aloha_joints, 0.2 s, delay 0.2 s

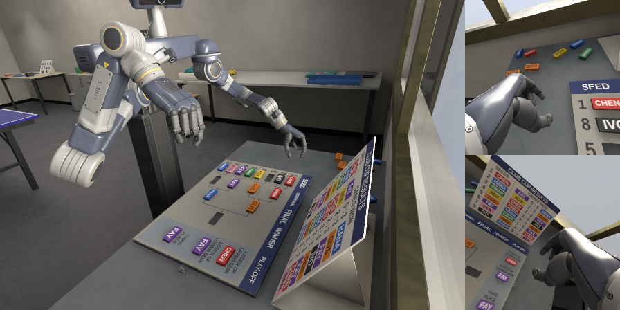R joints 70 71 -35 114 70 -114 21, 400 -350 335, 0 0 -100, 100 -1 0, 17, tips 15 24 124, 15 69 125, 7 43 74, -10 40 66, -22 39 60. L joints 74 53 -105 109 22 -58 78, 489 207 51, 14 -33 -93, -92 -39 0, 20, tips 15 -22 124, 15 -71 125, 6 -43 74, -9 -40 66, -21 -39 60. Torso joints 556. Base. Camera 756 -748 546, -47 77 -44, 87 49 -7
[1.297, 0.918, -1.831, 1.904, 0.380, -1.012, 1.364, 0.21, 0.015, -0.022, 0.124, 0.015, -0.071, 0.125, 0.006, -0.043, 0.074, -0.009, -0.040, 0.066, -0.021, -0.039, 0.060, 1.230, 1.248, -0.611, 1.993, 1.229, -1.986, 0.361, 0.18, 0.015, 0.024, 0.124, 0.015, 0.069, 0.125, 0.007, 0.043, 0.074, -0.010, 0.040, 0.066, -0.022, 0.039, 0.060, 0.556, 0.000, 0.000, 0.000]

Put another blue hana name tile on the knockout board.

[1.400, 0.890, -1.736, 1.817, 0.305, -1.103, 1.511, 0.21, 0.015, -0.023, 0.124, 0.015, -0.071, 0.125, 0.005, -0.044, 0.074, -0.010, -0.040, 0.066, -0.021, -0.039, 0.060, 1.230, 1.247, -0.612, 1.993, 1.228, -1.986, 0.361, 0.18, 0.015, 0.025, 0.124, 0.016, 0.068, 0.125, 0.007, 0.044, 0.074, -0.010, 0.040, 0.066, -0.021, 0.040, 0.059, 0.556, 0.000, 0.000, 0.000]
